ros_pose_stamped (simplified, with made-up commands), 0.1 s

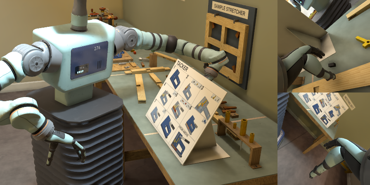R 401 -339 119, 0 0 -100, 50 86 0, 81, tips 13 -10 103, 18 89 104, 3 90 105. L 354 443 70, -1 0 -100, 21 98 0, 65, tips 13 -2 105, 18 -79 106, 4 -80 105. Base. Camera 1164 -821 693, -64 67 -37, 72 69 0
right_pose: {position: {x: 0.4014, y: -0.3393, z: 0.1186}, orientation: {x: 0.260, y: 0.966, z: 0.000, w: 0.001}}
right_gripper: {position: 0.0806}
right_thumb: {thumb_x: 0.0126, thumb_y: -0.0104, thumb_z: 0.1033}
right_index: {index_x: 0.0178, index_y: 0.0890, index_z: 0.1043}
right_middle: {middle_x: 0.0034, middle_y: 0.0896, middle_z: 0.1053}
left_pose: {position: {x: 0.3541, y: 0.4432, z: 0.0703}, orientation: {x: -0.107, y: -0.994, z: 0.002, w: 0.003}}
left_gripper: {position: 0.0648}
left_thumb: {thumb_x: 0.0129, thumb_y: -0.0018, thumb_z: 0.1051}
left_index: {index_x: 0.0177, index_y: -0.0786, index_z: 0.1055}
left_middle: {middle_x: 0.0035, middle_y: -0.0798, middle_z: 0.1052}
base: {forward: 0.0000, left: 0.0000, turn_left: 0.000}

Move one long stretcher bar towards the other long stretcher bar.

right_pose: {position: {x: 0.4015, y: -0.3394, z: 0.1178}, orientation: {x: 0.260, y: 0.966, z: 0.001, w: 0.001}}
left_pose: {position: {x: 0.4049, y: 0.4393, z: 0.0650}, orientation: {x: -0.172, y: -0.985, z: 0.001, w: -0.002}}
left_gripper: {position: 0.0535}
left_thumb: {thumb_x: 0.0129, thumb_y: -0.0066, thumb_z: 0.1049}
left_index: {index_x: 0.0176, index_y: -0.0743, index_z: 0.1052}
left_middle: {middle_x: 0.0035, middle_y: -0.0771, middle_z: 0.1052}
